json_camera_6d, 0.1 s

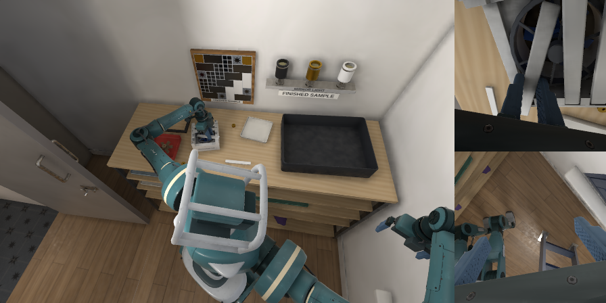R 537 281 695, 7 54 84, 74 53 -41, 110. L -93 -87 1225, 26 67 70, 34 -74 58, 17. Base. Camera 1055, -7 -54 -84
{"right": {"position": [0.537, 0.281, 0.695], "rotation": [0.664, -0.651, 0.368, 0.744, 0.529, -0.408], "gripper": 0.110}, "left": {"position": [-0.093, -0.087, 1.225], "rotation": [-0.902, -0.092, 0.421, 0.345, -0.741, 0.577], "gripper": 0.017}, "base": [0.000, 0.000, 0.000]}

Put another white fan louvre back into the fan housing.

{"right": {"position": [0.537, 0.281, 0.695], "rotation": [0.664, -0.651, 0.367, 0.744, 0.529, -0.408], "gripper": 0.110}, "left": {"position": [-0.093, -0.088, 1.224], "rotation": [-0.903, -0.094, 0.420, 0.344, -0.744, 0.573], "gripper": 0.000}, "base": [0.000, 0.000, 0.000]}
